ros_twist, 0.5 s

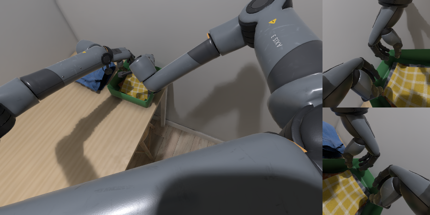R 602 -78 106, 15 -11 -98, 96 -24 17, 20, tips 17 28 123, 25 65 124, 6 65 124, -14 66 121. L 659 4 101, 13 -11 -99, -44 89 -16, 20, tips 17 -28 123, 25 -65 125, 6 -66 124, -14 -65 121. Base. Camera 112 -17 668, 44 -12 -89, -26 -96 0

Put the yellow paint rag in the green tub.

right_twist: {linear: {x: -0.042, y: 0.005, z: 0.070}, angular: {x: 0.04, y: 0.06, z: 0.00}}
right_gripper: {position: 0.020}
right_thumb: {thumb_x: 0.000, thumb_y: 0.000, thumb_z: 0.000}
right_index: {index_x: 0.000, index_y: 0.000, index_z: 0.000}
right_middle: {middle_x: 0.000, middle_y: 0.000, middle_z: 0.000}
right_ring: {ring_x: 0.000, ring_y: 0.000, ring_z: 0.000}
left_twist: {linear: {x: -0.023, y: 0.035, z: 0.071}, angular: {x: 0.04, y: 0.05, z: 0.00}}
left_gripper: {position: 0.020}
left_thumb: {thumb_x: 0.000, thumb_y: 0.000, thumb_z: 0.000}
left_index: {index_x: 0.000, index_y: 0.000, index_z: 0.000}
left_middle: {middle_x: 0.000, middle_y: 0.000, middle_z: 0.000}
left_ring: {ring_x: 0.000, ring_y: 0.000, ring_z: 0.000}
cmd_vel: {linear: {x: 0.000, y: 0.000}, angular: {z: 0.000}}
